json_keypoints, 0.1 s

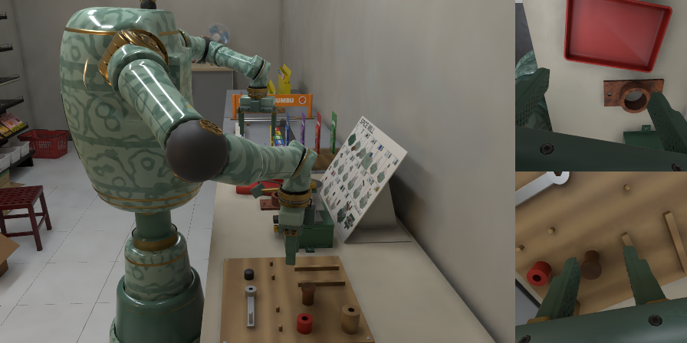R 356 -292 933, 0 0 -100, 26 97 0, 44. L 307 332 1041, 0 0 -100, 97 -26 0, 98. Base. Camera 242 -1132 1431, 4 94 -34, 100 -4 0
{"right": {"points": [356.4, -291.8, 1052.9, 347.7, -322.4, 932.9, 364.4, -260.9, 932.9]}, "left": {"points": [307.4, 332.1, 1160.5, 364.6, 317.0, 1040.6, 250.4, 347.2, 1040.5]}, "base": [0.0, 0.0, 0.000]}

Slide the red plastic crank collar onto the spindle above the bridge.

{"right": {"points": [358.6, -346.6, 1032.0, 350.3, -377.8, 912.1, 367.0, -316.2, 911.9]}, "left": {"points": [307.5, 332.0, 1160.4, 364.7, 317.1, 1040.5, 250.5, 347.2, 1040.4]}}
